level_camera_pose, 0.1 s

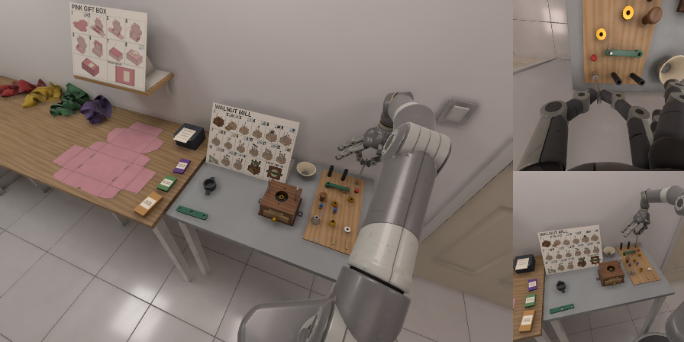R 465 740 723, -5 100 3, -93 -6 37, 2, tips 0 -14 175, 30 114 165, 0 11 178, -30 114 165. Base. Camera 900, 0 74 67, 100 0 0
R616685431495600503407494537002t500500500i500500500m500500500r500500500 B500500500

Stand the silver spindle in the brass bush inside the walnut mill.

R607680427495600502407494537000t500510496i500492505m500483492r500492505
